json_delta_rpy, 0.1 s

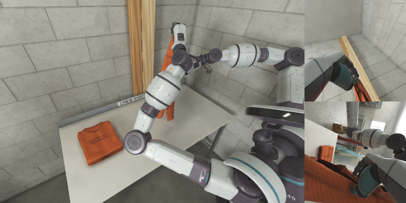R 734 58 597, 84 40 -37, -43 90 0, 34, tips 21 31 153, 30 85 154, 6 85 154. L 756 71 821, 89 -42 -20, -18 8 -98, 0, tips 22 -53 151, 29 -68 154, 6 -67 153. Base. Camera 83 661 1004, 66 -43 -61, -53 -84 2

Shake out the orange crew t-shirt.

{}
